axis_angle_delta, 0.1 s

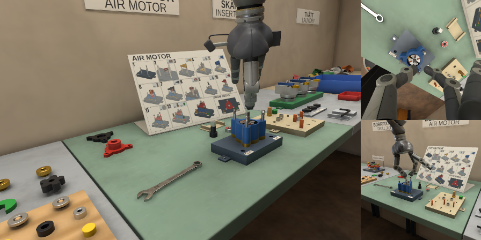R 503 -47 137, 8 -15 -99, 63 -76 17, 14, tips 0 -20 176, 30 124 158, 0 18 178, -30 125 157. Base. Camera 180 424 250, 76 -58 -28, -62 -78 -7

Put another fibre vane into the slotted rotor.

position: -0.7 -2.5 0.5; rotation: 0.08 0.18 0.98 15.5; gripper: 1.2; thumb: 0.0 0.0 0.0; index: 0.0 0.1 0.0; middle: 0.0 0.0 0.0; ring: 0.0 0.0 0.0
base: 0.0 0.0 0.0
